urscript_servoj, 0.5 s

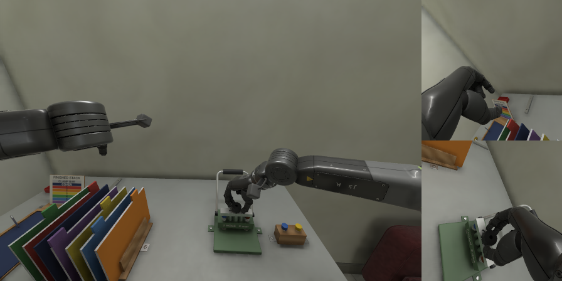R joints 124 38 -109 100 -82 47 -165, 551 -78 114, 1 0 -100, 68 73 1, 30, tips 13 26 123, 25 72 125, 6 70 126, -9 42 57, -22 41 51. L joints -29 132 64 111 52 -98 91, 560 334 331, 43 38 -82, -61 -55 -57, 18, tips 15 -24 125, 15 -69 126, 6 -44 74, -10 -40 66, -22 -39 60. Torso joints 170. Base. Camera 185 3 490, 94 2 -35, 2 -100 0
servoj([2.1616, 0.6657, -1.9000, 1.7525, -1.4375, 0.8143, -2.8762]) # right
rq_move(175) # right
set_thumb([0.013, 0.026, 0.123]) # right
set_index([0.025, 0.072, 0.125]) # right
set_middle([0.006, 0.070, 0.126]) # right
set_ring([-0.009, 0.042, 0.057]) # right
set_little([-0.022, 0.041, 0.051]) # right
servoj([-0.5105, 2.3024, 1.1118, 1.9421, 0.9116, -1.7058, 1.5853]) # left
rq_move(208) # left
set_thumb([0.015, -0.024, 0.125]) # left
set_index([0.015, -0.069, 0.126]) # left
set_middle([0.006, -0.044, 0.074]) # left
set_ring([-0.010, -0.040, 0.066]) # left
set_little([-0.022, -0.039, 0.060]) # left
set_torso([0.170])
set_base([0.000, 0.000, 0.0000])

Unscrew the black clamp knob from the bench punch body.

servoj([2.1594, 0.6637, -1.9008, 1.7469, -1.4307, 0.8168, -2.8747]) # right
rq_move(152) # right
set_thumb([0.014, 0.021, 0.124]) # right
set_index([0.024, 0.073, 0.126]) # right
set_middle([0.006, 0.074, 0.125]) # right
set_ring([-0.010, 0.040, 0.064]) # right
set_little([-0.022, 0.040, 0.056]) # right
servoj([-0.5119, 2.3038, 1.1114, 1.9398, 0.9113, -1.7046, 1.5850]) # left
set_index([0.015, -0.070, 0.126]) # left
set_middle([0.006, -0.044, 0.075]) # left
set_base([0.000, 0.000, 0.0004])
